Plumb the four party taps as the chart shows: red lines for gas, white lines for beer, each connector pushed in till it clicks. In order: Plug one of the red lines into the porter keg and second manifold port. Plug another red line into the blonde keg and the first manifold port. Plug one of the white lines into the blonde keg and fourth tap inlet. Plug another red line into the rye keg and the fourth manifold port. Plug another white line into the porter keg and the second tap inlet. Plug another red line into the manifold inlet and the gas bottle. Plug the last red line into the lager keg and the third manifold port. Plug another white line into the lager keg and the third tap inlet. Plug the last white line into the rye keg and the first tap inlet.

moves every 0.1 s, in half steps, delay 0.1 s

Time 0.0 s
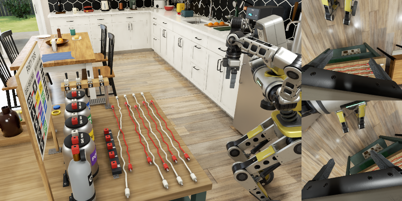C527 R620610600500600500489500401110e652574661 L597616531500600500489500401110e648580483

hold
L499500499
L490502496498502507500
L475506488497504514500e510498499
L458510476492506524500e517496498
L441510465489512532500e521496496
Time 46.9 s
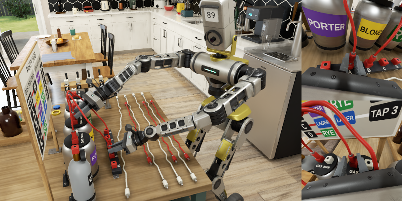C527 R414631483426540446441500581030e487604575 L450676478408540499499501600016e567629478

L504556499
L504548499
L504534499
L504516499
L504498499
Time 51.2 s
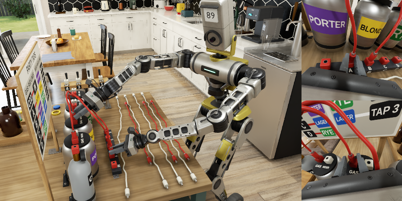C527 R413632482426540446441500581030e487605575 L451678478406535500500501600016e571638478

L500502500499500501514
L499500499
hold
hold
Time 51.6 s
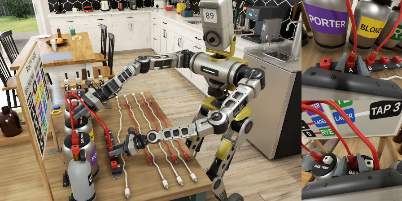C527 R413633482426541446441500581030e487605575 L451678478406535499500501600030e572639477

hold
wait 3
L500502503
hold
hold
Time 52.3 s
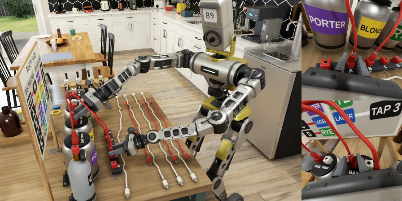C527 R413633482426541446441500581030e487604575 L451678478406535499500501600030e572639477

hold
R507496504 L508498500
R515492510 L517494500e522516488
R528482520 L527488499e534520478
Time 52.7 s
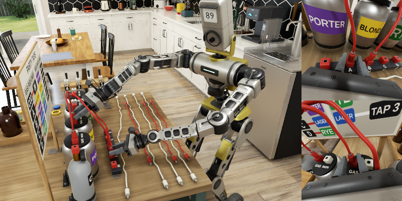C527 R414632483426541446441500581030e487604576 L452677479406535499500501600030e572640477

R539476526503500500495 L535482499500500500495e542516471
R552466534507496499500 L542478501497502497500e543506464
R564460536511494495500 L545478501494504494500e541492461
R577460540516490493500 L542480504492508488500e532472458
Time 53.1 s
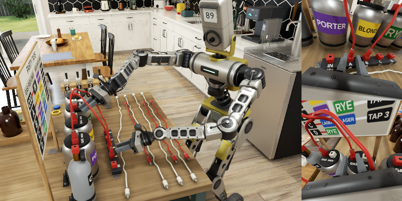C527 R423626489427543446440498580025e483599586 L460674479407536500500502600025e581643471

R588464538521488493500 L539482507489512483500
R598474536524486491500e503452538 L538484508486514480500
R607482534526484489500e506454530 L538486505485516478500
R608492535527484491500e508462526 L537488504484516477500
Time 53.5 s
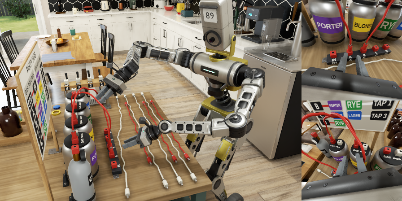C527 R443619497435555448433490573025e483590596 L468670480412548504510511599025e586634462

R605498538527484491500e508468520 L535488499482516476500
R591506546527486491500 L534490495482516476500
R571512557526486489500 L534492487484514477500
R542522576526484489500 L532498481484514477500
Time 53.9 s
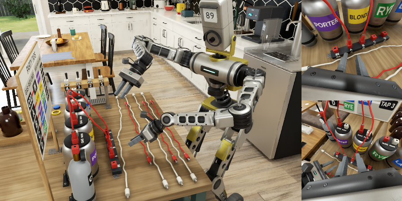C527 R464619506444568453424481563025e484583602 L476667479422563506524521595025e587620458

R518530591526484489500 L528500474484516477500
R500538602527484491500 L528500471484516477500
R490542606527484491500 L530500468484516477500
R486542610526486489500e509522585 L530502468482516476500
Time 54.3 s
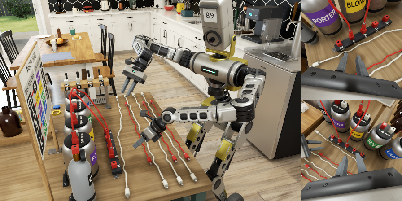C527 R467626525454579461416476549025e484584616 L483667473434575505538527588025e588613456

R485542611526486489500e515522582 L529500470482516476500
R486540610527484491500 L529500470484516477500
R486540610527484491500 L529498467484514477500
R486540610527486491500 L530500468484514477500
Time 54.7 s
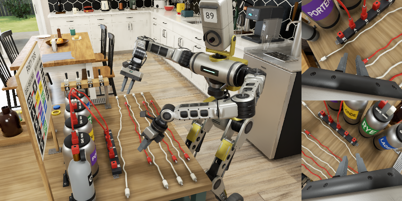C527 R464635549463589472410474535025e486590634 L489667466449586502553530579025e588608456

R486542610526486489500 L530498468484514477500
R486542610524486491500 L530500468484514477500
R485540609526486492500 L529498467482516476500
R485538611526486492500 L529498467482516476500
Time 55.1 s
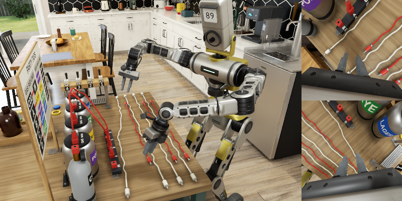C527 R461644573472595485405475520025e492598649 L496667460464593496566529569025e587605457

R485538611526486492500 L529498467484514477500
R485538611527484491500 L531498465484514477500
R485538609527484491500 L531498465484516477500
R483538610526486492500 L529502467484516477500
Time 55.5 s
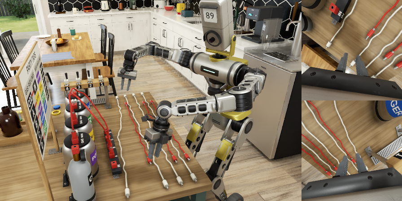C527 R458652597479598501402479504025e500605660 L502666452480597487578524558025e585602458

R485538611526486492500 L526506470482514478500
R485536611526486492500 L525512474482514478500
R485536609526484492500 L522520476482516476500
R485540606526484492500e528520518 L519528476482516476500
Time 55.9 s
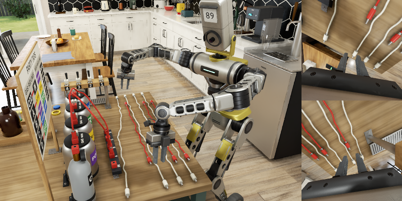C527 R454660621484597517401486491025e507610667 L508668446494597476588517545025e582601460

R485546603526486492500e522520515 L518532478484514477500e477506516
R486552590526486492500 L517532481485514478500
R490560576523486492500 L515530483485514481500
R493560556519490493500 L512530486488510484500
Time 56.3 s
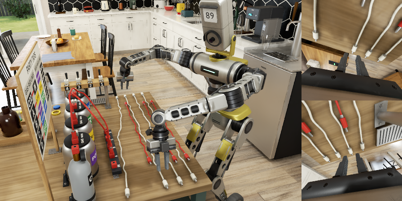C527 R452670641488594533403495478025e513614670 L511675441507593464594506534025e577603463

R495552538513492496500 L509526489490508487500
R495538518507496499500 L504520493
R498524507503498500500 L503516497497502497500
R500510500 L501510499
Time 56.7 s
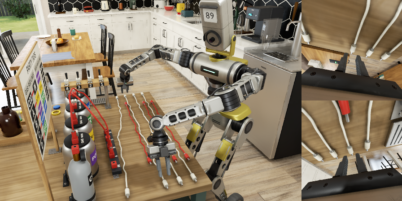C527 R450681649489591540404500473025e512613670 L513680439512590458596501529025e575606465

R500504500 L500504500
R500502500
hold
hold
hold
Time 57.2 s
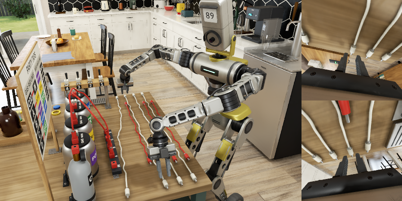C527 R451682649489591540404500473025e512613670 L513681439512590458596501529025e574607465

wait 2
R501496501
R504494502
R506494503
R504494502 L499500499
hold
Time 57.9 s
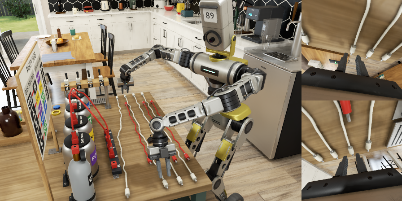C527 R451681649489591540404500473025e513613670 L513681439512590458596501529025e574607465

hold
hold
R500508503 L500506500
R500514503 L500512500
R500524503 L501522499
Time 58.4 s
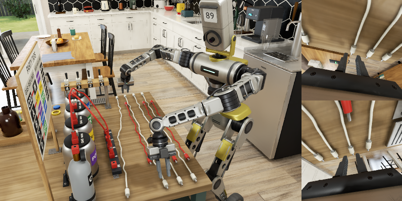C527 R451681649489591540404500473025e513613670 L513681439512590458596501529025e574607466

R499528501500498500500 L503528500
R499530501 L501532501
R500528503 L500528500501502499500
R500522503 L500522500
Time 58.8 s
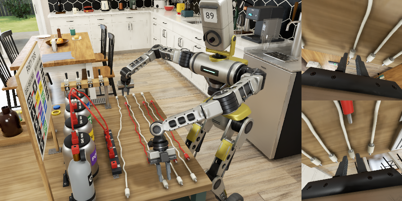C527 R451686650488591540404500472025e511613669 L513686439512590458596501529025e574610466

R500512500 L500516500500500500500
R500506500
R500504500 L501504499
hold
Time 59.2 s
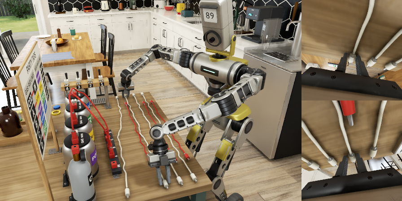C527 R451690650488591540404500472025e511612669 L513690439512590458596500528025e573613467

hold
R499500499500500500475 L500500500500500500475
hold
R500500500
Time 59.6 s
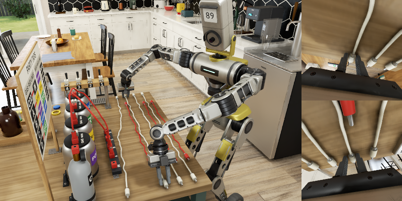C527 R451690650488591540404500472017e510612669 L513690439512590458596500528017e573613467

hold
hold
hold
R501490499 L500490503
R502478496 L498478504
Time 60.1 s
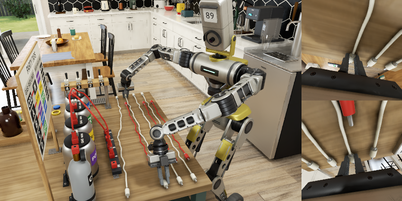C527 R451690650488591540404500472016e510612669 L513690439512590458596500528016e573613467

R500460492499502501500 L497464506500498503500
R500446486496506504500 L496456510503494506500
R499436482488510508500 L493450513505488511500
R496428476483514511500 L490448512507484519500
